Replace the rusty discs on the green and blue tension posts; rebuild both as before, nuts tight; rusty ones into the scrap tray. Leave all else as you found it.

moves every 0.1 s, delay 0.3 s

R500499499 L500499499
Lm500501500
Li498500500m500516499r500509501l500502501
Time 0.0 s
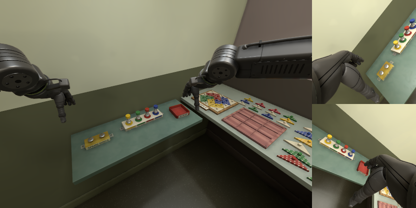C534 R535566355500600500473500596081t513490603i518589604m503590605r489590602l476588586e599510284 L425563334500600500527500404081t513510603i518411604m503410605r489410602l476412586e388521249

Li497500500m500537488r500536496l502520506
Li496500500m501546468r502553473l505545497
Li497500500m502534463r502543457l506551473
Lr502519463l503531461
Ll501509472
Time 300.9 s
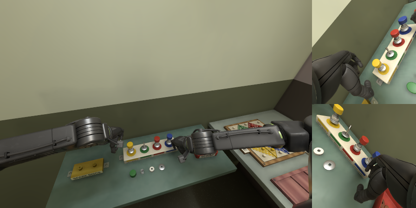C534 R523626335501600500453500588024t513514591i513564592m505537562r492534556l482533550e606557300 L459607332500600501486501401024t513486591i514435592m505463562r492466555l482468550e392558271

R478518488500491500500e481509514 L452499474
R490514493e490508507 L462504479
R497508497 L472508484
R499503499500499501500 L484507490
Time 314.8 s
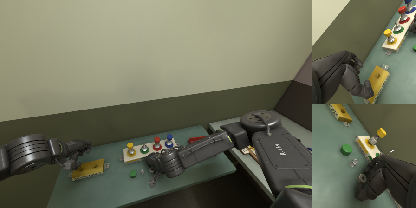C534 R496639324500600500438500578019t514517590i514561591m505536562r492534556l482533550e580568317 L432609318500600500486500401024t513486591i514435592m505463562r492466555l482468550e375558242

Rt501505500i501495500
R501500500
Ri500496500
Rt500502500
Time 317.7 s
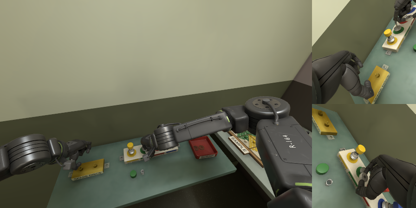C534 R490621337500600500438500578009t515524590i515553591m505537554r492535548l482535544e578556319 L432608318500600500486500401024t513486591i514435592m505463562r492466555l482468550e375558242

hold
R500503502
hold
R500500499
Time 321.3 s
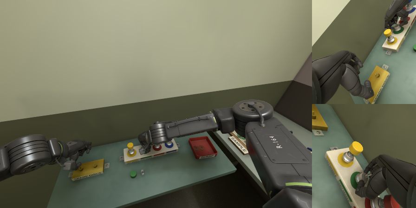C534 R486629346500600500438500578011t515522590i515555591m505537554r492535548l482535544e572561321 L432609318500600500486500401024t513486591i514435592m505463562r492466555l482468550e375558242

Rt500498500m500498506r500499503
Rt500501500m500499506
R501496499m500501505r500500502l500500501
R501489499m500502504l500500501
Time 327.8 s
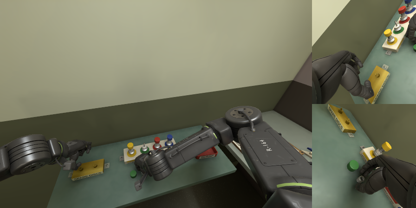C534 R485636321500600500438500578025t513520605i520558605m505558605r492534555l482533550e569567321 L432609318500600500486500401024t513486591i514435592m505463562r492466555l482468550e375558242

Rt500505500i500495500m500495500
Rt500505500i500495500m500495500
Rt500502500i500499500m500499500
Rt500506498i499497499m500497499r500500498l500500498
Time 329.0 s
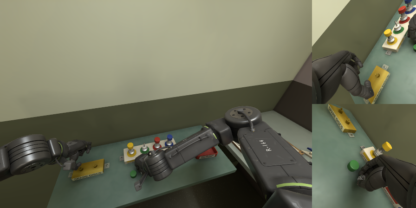C534 R485636321500600500438500578008t513529604i520551605m505550605r492534552l482533547e569567321 L432609318500600500486500401024t513486591i514435592m505463562r492466555l482468550e375558242

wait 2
R501499500
R501494500
R501486502
R501474508
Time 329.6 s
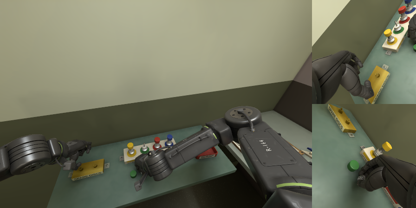C534 R485636321500600500438500578008t513529604i520551605m506550605r492535550l482534545e569567321 L432609318500600500486500401024t513486591i514435592m505463562r492466555l482468550e375558242

R501464519e506473500
R501457531e510467500
R502455541e510465497
R502458546e509470497 Le500501501
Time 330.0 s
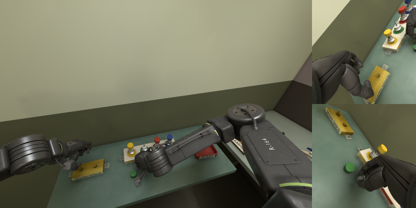C534 R485631323500600500438500579008t513529604i520551605m506550605r492535550l482534545e570565321 L432609318500600500486500401024t513486591i514435592m505463562r492466555l482468550e375558242

R502465546e506477497
R502476539
R502492529
R502501518
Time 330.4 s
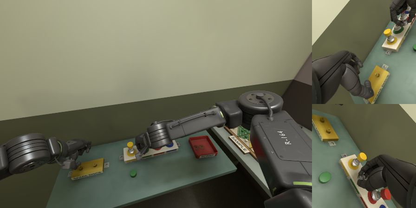C534 R485617336500600500438500578008t513529604i520551605m506550605r492535550l482534545e573553320 L432608318500600500486500401024t513486591i514435592m505463562r492466555l482468550e375558241

R501504508
hold
hold
Rt501505499
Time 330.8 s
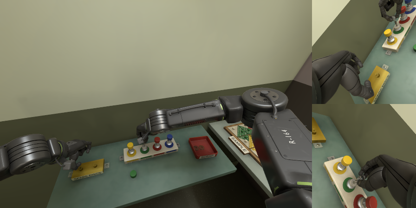C534 R486614345500600500438500578008t513529604i520551605m506550605r492535550l482534545e574550320 L432608318500600500486500401024t513486591i514435592m505463562r492466555l482468550e375558241

hold
hold
R501500499
R502501498
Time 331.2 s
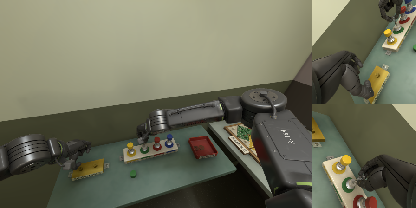C534 R486615346500600500438500578008t513529604i520551605m506550605r492535550l482534545e574551320 L432608318500600500486500401024t513486591i514435592m505463562r492466555l482468550e375558241

R502503498
R501505498
R501507499
R500507499
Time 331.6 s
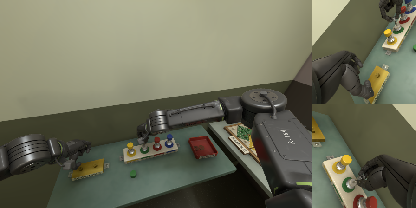C534 R486615346500600500438500578008t513529604i520551605m506550605r492535550l482534545e574551320 L432608318500600500486500401024t513486591i514435592m505463562r492466555l482468550e375558241

R501507499
R501507499
R501507499
R500507499
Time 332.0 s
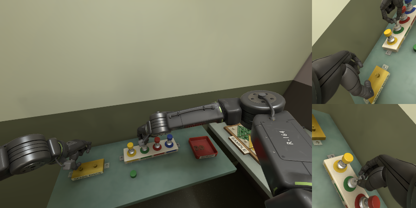C534 R486617345500600500438500578008t513529604i520551605m506550605r492535550l482534545e574552320 L432608318500600500486500401024t513486591i514435592m505463562r492466555l482468550e375558241

R500507499
R500507499
R501507499
R501506500
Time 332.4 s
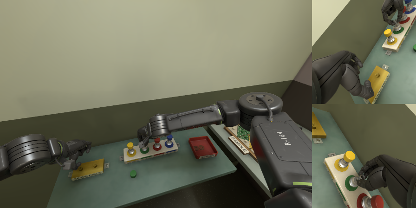C534 R486620345500600500438500578008t513529604i520551605m506550605r492535550l482534545e574554320 L432608318500600500486500401024t513486591i514435592m505463562r492466555l482468550e375558241

R501504500
hold
hold
hold
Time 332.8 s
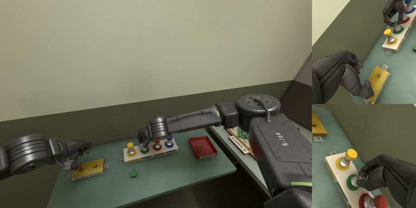C534 R486622345500600500438500578008t513529604i520551605m506550605r492535550l482534545e573555320 L432608318500600500486500401024t513486591i514435592m505463562r492466555l482468550e375558241

Rt500503500i500499500m500498500
Rt500499500i500499500m500499500
Ri500501500m500501500
Rt500498500i500502500m500502500
Rt500498500i500503500m500503500
Rt500497500i500503500m500503500
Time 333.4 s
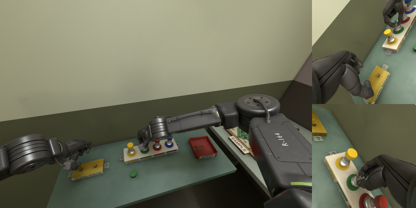C534 R486622345500600500438500578010t513528605i520551605m506550605r492535550l482534545e573556320 L432608318500600500486500401024t513486591i514435592m505463562r492466555l482468550e375558241

Rt500493500i500506500m500506500r500500502l500500501
Rr500500503l500499502
Rl500499503
hold
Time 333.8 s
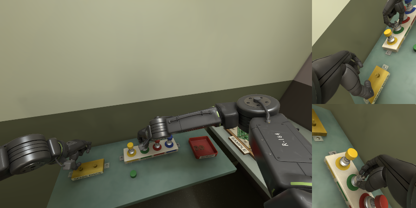C534 R486623345500600500438500578016t513525605i520554605m506554605r492535550l482534545e573556320 L432608318500600500486500401024t513486591i514435592m505463562r492466555l482468550e375558241

Rr500499503l501499502
Rl500500501
R501492499t500495500i499504500m500505500l500500501
R501478499t500493500i499507500m500507500l500500501e502485499
R499469494500496500500
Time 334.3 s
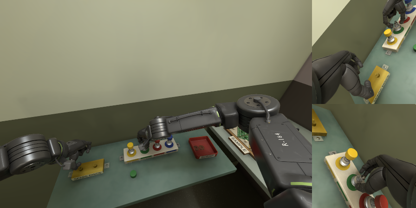C534 R486623345500600500438500578025t513520605i520558605m506558605r492534554l482533549e573556320 L432608318500600500486500401024t513486591i514435592m505463562r492466555l482468550e375558241

R495470486500488500500i500503500
R490479475500481500500
R487490465500477500500
R484501459500476500500
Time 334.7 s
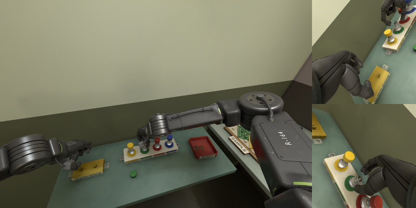C534 R486618345500600500437500578037t513515605i520564605m506564605r492534555l482533550e574553320 L432609318500600500486500401024t513486591i514435592m505463562r492466555l482468550e375558241

R484510457500475500500
R484517458499475500500e488505504
R485523461499475500500
R488527467499475500500
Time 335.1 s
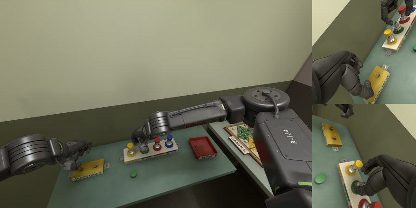C534 R482613336500600501421500562039t513513605i520565605m506565605r492534555l482533550e574550320 L432609318500600500486500401024t513486591i514435592m505463562r492466555l482468550e375558241

R491530474500475501500
R494530483500477501500
R497528490500481501500
R499522495500487500500
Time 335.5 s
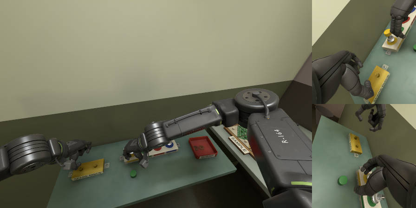C534 R477620323501600500407501537039t513513605i520565605m506565605r492534555l482533550e570552321 L432608318500600500486500401024t513486591i514435592m505463562r492466555l482468550e375558242

R500513498500493500500
hold
R501501499
hold
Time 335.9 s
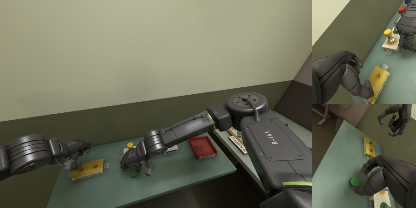C534 R475629319500600500401500514039t513513605i520565605m506565605r492534555l482533550e567556322 L432608318500600500486500401024t513486591i514435592m505463562r492466555l482468550e375558241

hold
R501503499
R501507499
R501511498
R501512498
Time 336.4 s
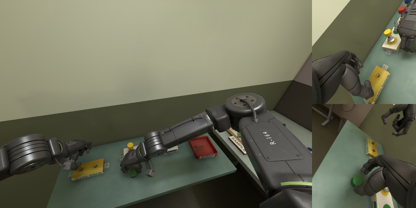C534 R475631319500600500401500512039t513513605i520565605m506565605r492534555l482533550e567556322 L432608318500600500486500401024t513486591i514435592m505463562r492466555l482468550e375558241

R501511499
R501509499
hold
R501503499
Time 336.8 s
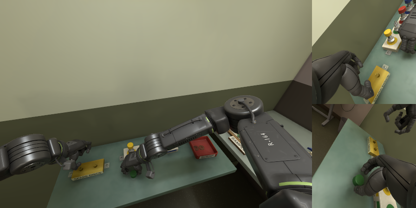C534 R476634318500600500401500512039t513513605i520565605m506565605r492534555l482533550e566558322 L432608318500600500486500401024t513486591i514435592m505463562r492466555l482468550e375558241

hold
Rt500504500i500498500m500497500
Rt500506500i500495500m500495500
Rt500506500m500495500
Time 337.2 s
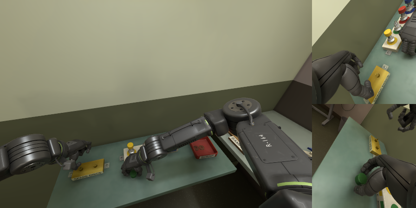C534 R476636318500600500401500512039t513513605i520565605m506565605r492534555l482533550e566560322 L432608318500600500486500401024t513486591i514435592m505463562r492466555l482468550e375558241

Rt500505500i500496500m500495500
R500500499t500504500i500496500m500495500
Rt500501500i501500500m500499500
Rt500506499i500498500m499497499r500500499l500500499
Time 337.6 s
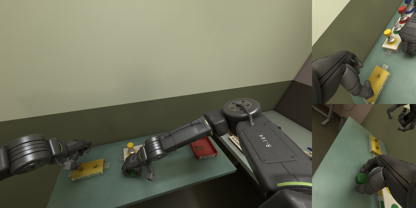C534 R476636318500600500401500512030t513518605i520561605m506561605r492534555l482533550e566560322 L432608318500600500486500401024t513486591i514435592m505463562r492466555l482468550e375558241

Rt500510497i499496499m499496498r500500497l501500498
Rt500506499i499498500m500497499
Rt500506499i500497500m500496499l501500498
Rt500507498i500496499m500495498r500500498l500500498
